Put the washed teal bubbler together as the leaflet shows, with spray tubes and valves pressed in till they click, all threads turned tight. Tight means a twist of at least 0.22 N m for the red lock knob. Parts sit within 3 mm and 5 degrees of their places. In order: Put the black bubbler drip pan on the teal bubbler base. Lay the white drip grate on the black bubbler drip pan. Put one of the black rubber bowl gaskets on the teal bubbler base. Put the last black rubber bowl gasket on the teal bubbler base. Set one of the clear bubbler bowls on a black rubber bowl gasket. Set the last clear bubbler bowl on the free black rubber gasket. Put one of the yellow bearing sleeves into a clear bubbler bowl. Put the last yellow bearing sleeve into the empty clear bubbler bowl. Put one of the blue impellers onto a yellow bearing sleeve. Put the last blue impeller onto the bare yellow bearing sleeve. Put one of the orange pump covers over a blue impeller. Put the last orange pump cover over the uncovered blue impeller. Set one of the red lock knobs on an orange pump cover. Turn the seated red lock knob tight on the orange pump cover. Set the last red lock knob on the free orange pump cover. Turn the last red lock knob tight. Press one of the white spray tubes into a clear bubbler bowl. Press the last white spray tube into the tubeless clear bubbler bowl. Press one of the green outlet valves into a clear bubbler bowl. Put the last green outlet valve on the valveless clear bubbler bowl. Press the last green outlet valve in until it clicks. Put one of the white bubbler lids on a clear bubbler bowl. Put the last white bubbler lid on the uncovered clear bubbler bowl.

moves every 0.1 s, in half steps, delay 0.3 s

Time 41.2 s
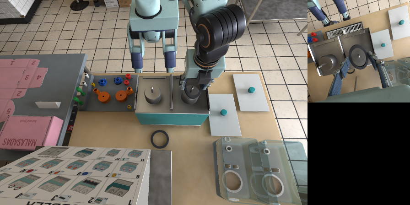C566 R529622318501599514600499496067e494530386

R500504500
R500504500
R500504500
R500504500
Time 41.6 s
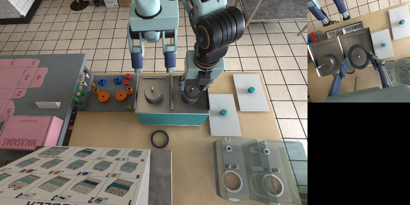C566 R529623318501599514600499496071e494530386

R500504500
R500504500
hold
hold
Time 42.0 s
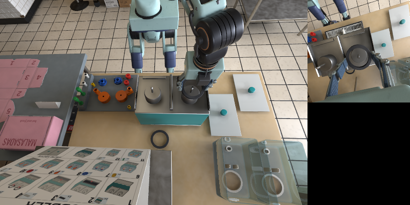C566 R529624318501599514600499496086e494530386

hold
hold
R498526498
R497548496500502502500
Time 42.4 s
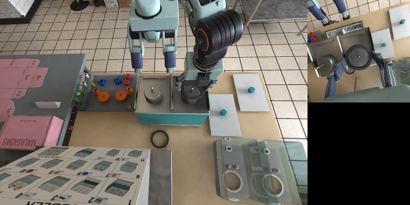C566 R529625318501599514600499496093e494530386

R497550496
R500532500
R499516504
R500506508498500500500
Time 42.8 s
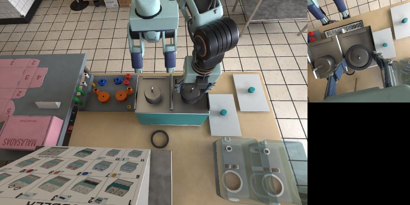C566 R528630318501599514600500495094e494532384

R499506506488500500500
R501510504480500502500
R499516504480500502500
R500524500486500501500
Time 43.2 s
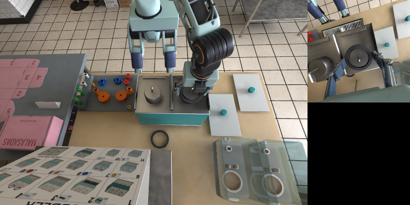C566 R528635319500599514600500495095e494533384

R500532500494500501500
R500534500
R500532500
R500524500
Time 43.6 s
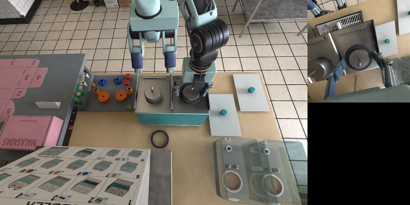C566 R528638319500600500600500495095e495527390

R500514498
R500506498498500500500
hold
hold
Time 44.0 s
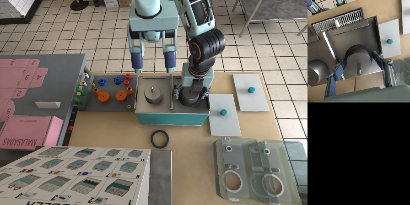C566 R528645319500600500600500496095e496529387

R500506500500500500513
hold
hold
hold
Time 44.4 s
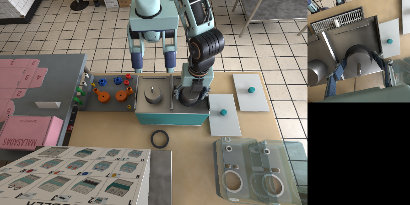C566 R528645319500600499600500496095e496529388

hold
hold
R500476498
R499454494500502500500
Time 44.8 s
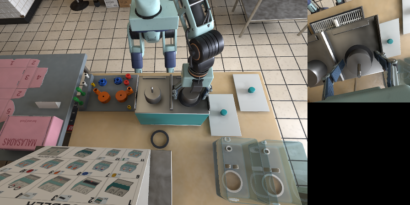C566 R528645319500600499600500496108e496529387

R497448486500508500500
R495460473500514500500
R483476446500526500500
R468490429500536502500
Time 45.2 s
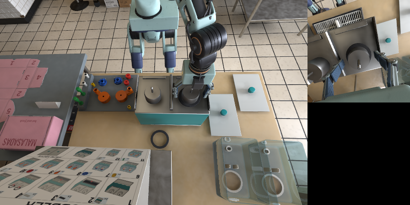C566 R528639318500600499600500494108e495528389

R446502421498544502500
R427504419496550501500
R414504425496552501500
R413504432496552501500
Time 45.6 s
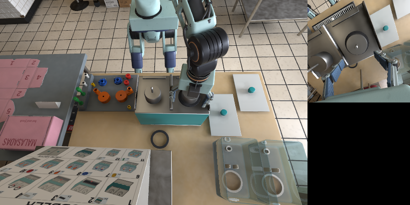C566 R523634306499600499596501473108e496531385

R417506443496546501500
R425508452498540500500
R442522465498530500500
R463538479498518500500
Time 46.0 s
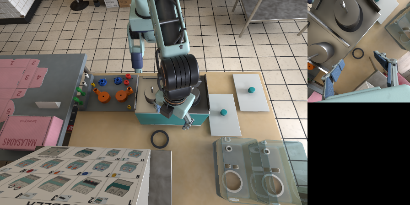C566 R505635290498600498578500438108e492541376

R484558489498510500500
R495572495
R499580496e493530485
R500578498
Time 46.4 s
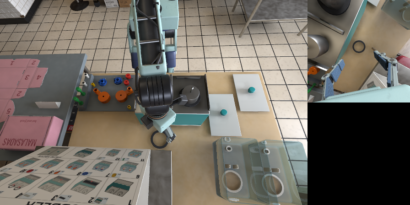C566 R494640284497600498565500424108e488549371

R500576500498500500500
R500578500
R500578498
R498576498
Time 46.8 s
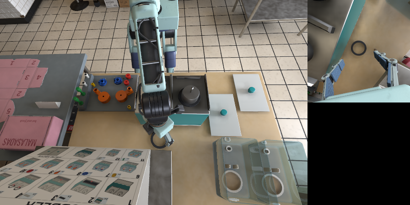C566 R493658283497600497564500423108e487556367

R500566500
R500552500
R500530498
R500510498
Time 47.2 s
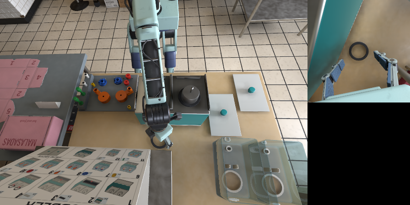C566 R493675283497600497564500423108e488564364

hold
hold
R502520502
R502538502
R500546500
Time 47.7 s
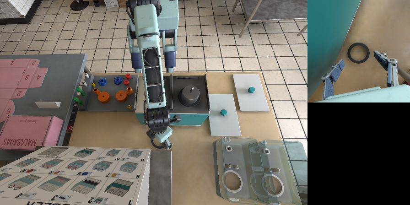C566 R493681283497600497564499423108e488569362

R500542498
R500532498
R500522500
R500510500
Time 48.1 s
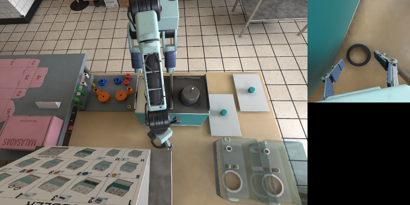C566 R493687283497600497564500423108e488573361

hold
hold
hold
R500500500500500500460
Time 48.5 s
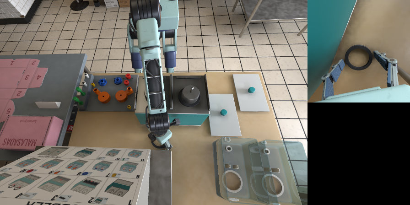C566 R493692283497600497564499423108e489577360

R500500500500500500460
R500500500500500500460
hold
hold
hold
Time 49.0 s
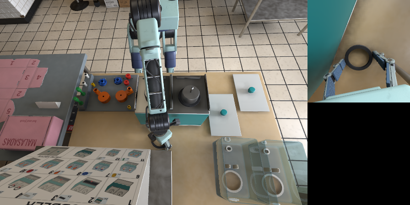C566 R493692283497600497564500423098e489577360

hold
hold
hold
hold
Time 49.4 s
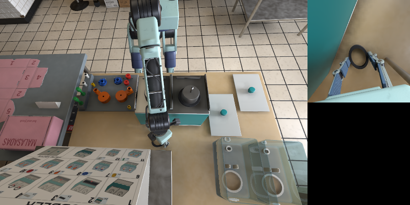C566 R493691283497600497564500423068e489576360

R500490502
R501466504500498500500
R499428504
R499404506500496500500
R499388506
R500386508502496500500
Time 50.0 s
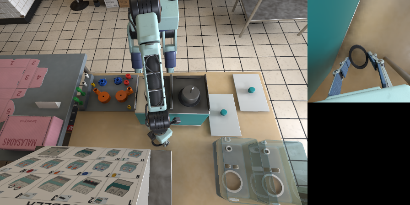C566 R493688283497600497564500423067e489573361

R498380509502494500500
R498378511502494500500
R500382510502494500500
R498382513502492500500
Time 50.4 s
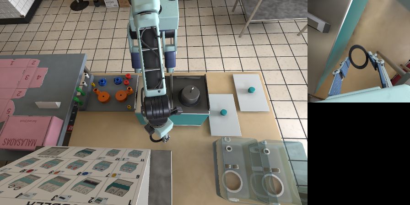C566 R493662285497600497567500426067e488558366

R495390527504484499500
R492400544508472498500
R492410563510460498500
R492420575509452496500
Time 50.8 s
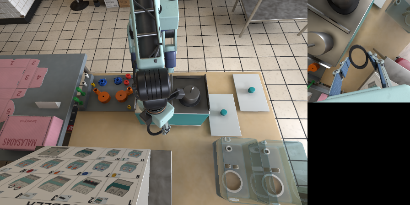C566 R493636288497600497571500430067e487545373

R488442586509446496500
R489466590511442496500e472448556
R489490580511448496500
R491508567509456494500
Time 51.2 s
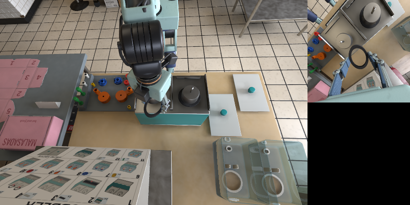C566 R491617302499600502590502455067e484531384

R494528544507470495500
R498538523504484497500
R500534508502494500500
R500518502
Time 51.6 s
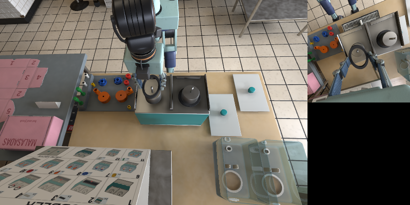C566 R489615317500600508599501488067e479522396

R500508500
R500506500
R500506500
R500504500
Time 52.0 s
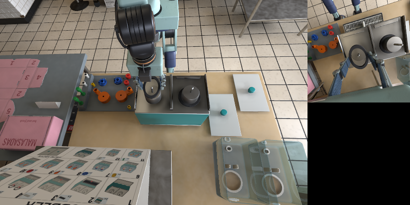C566 R488621320501600510600500495067e478522396

R500504500
R498504500
R498504500
R500504500
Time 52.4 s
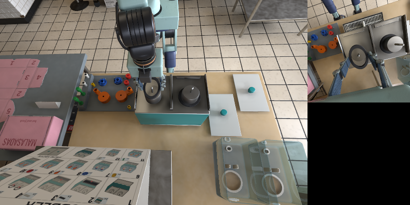C566 R488623320501600510600500495067e478522395

R500506500
R500506500
R500504500
R500504502
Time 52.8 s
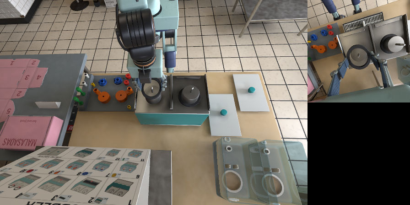C566 R488623320501600510600500495079e478522395

hold
R500500500
hold
hold
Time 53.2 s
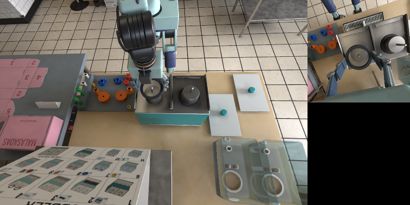C566 R488625320501600510600500495090e478522395

R500526500
R500548500502500502500
R498548500
R500532498
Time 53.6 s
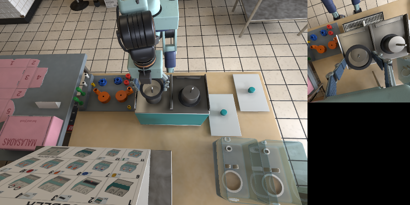C566 R488624320501600510600500495094e478522395

R501516504
R502506508496500499500
R500506508488500500500
R499510504480500502500
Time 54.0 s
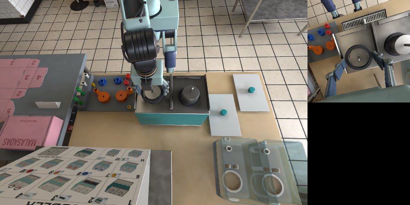C566 R488633320500599511600501495095e478525391

R498518502480500502500
R498524500486500501500
R500530500
R500536500
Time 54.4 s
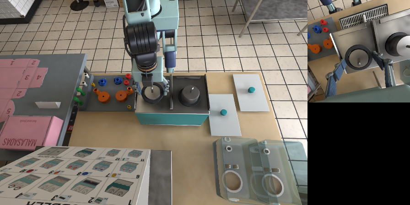C566 R488636321500600500600500495095e478522396

R500532500
R500524500
R500512500
hold
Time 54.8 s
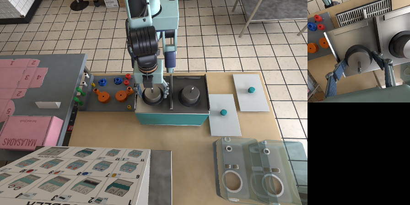C566 R488643321500600496600500495095e478521396

hold
R500506500500500500513
hold
hold
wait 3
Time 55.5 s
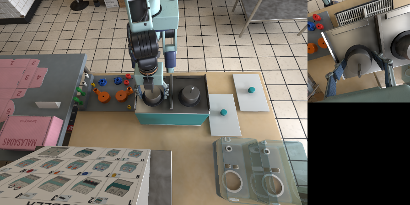C566 R488645321499600496600500495095e478523394

hold
hold
hold
hold
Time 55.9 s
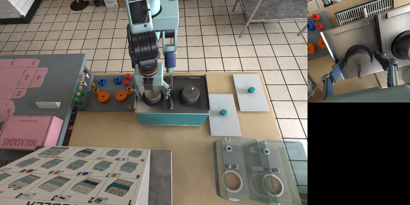C566 R488645321499600496600500495108e478523394

R500476500
R501454496498500500500
R505442483496500501500
R510446467494500499500
R514462446492500500500
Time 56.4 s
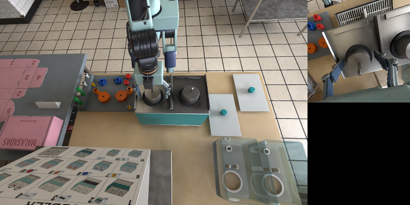C566 R488642321499600496600500495108e478522395

R517484431488500500500
R521516418486502501500
R521538412484502501500
R520558415484502501500
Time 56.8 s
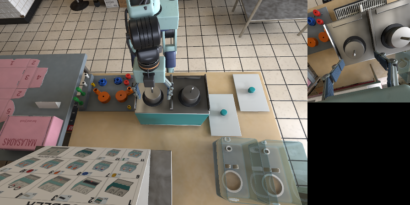C566 R490632312499599490600500495108e479521397

R518568425486502501500
R513560442488500500500
R509542462490500500500
R504522481
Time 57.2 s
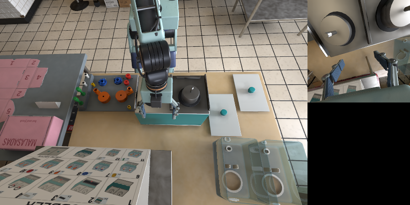C566 R495641294499598480600500494108e482529386

hold
hold
hold
hold
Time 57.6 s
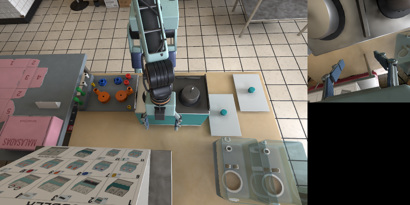C566 R497649287499597475600500493108e484536379

B500502500
B500507500
R500500500 B500512500
B500517499
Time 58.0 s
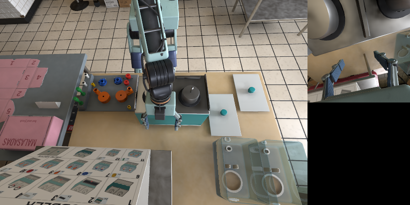C566 R497649287499597475600500493108e484536380

B501520499
B501525499
B501528500
B500531500
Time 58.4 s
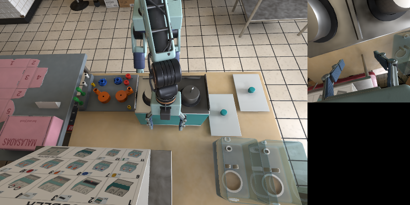C566 R502649287499597475600500493108e489536379

B500533499
B501535499
B501537499
B501537499
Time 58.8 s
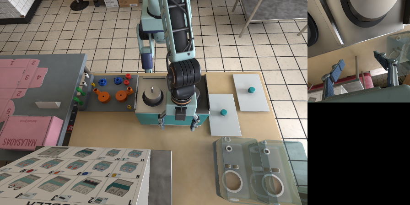C566 R515649286499597475600500493108e501536379

R500500500 B501536499
B501536499
B500534499
B500532499
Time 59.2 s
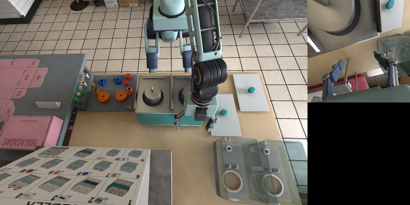C566 R530649285498597475600500493108e516536378

B501530499
B501527500
B501523500
B500519499
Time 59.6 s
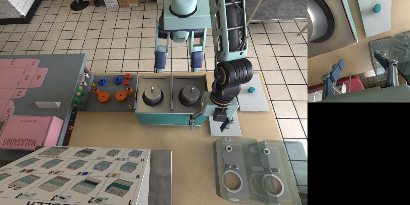C566 R544649285498597475600500493108e531536377

B500515499
B500510500
B500505500
hold
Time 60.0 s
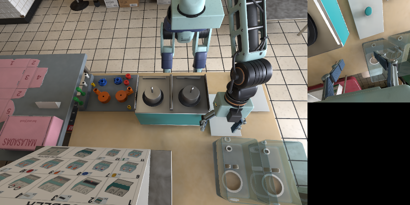C566 R554649284498597475600500492108e541536376

hold
hold
hold
R500502478
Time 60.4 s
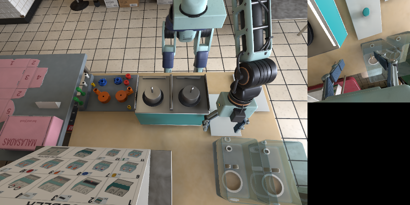C566 R556649284498597475600500492108e544536376

R501504453
R502510428502502500500
R503510414
R503508420
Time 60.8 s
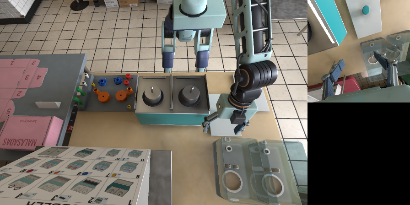C566 R555649281498597475600500492108e544538375

R501506441
R500502467
hold
hold
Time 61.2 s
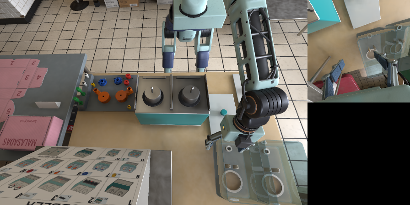C566 R556651264498597476600500491108e546554365

hold
hold
R505514495498500500460
R510532490498500500460
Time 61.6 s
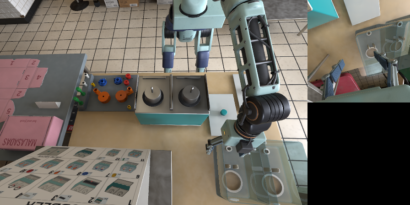C566 R556651262498597476600500491108e546558363

R510544488500500500460
R506544487500500500460
R502538489498500500460
R500534492498500500463
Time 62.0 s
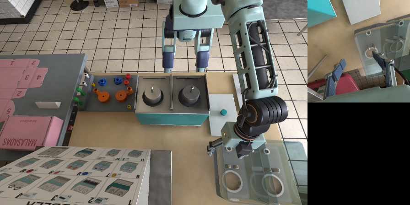C566 R557656260498597475600500491093e547560362

R498526492
R499516494
R500508498
hold
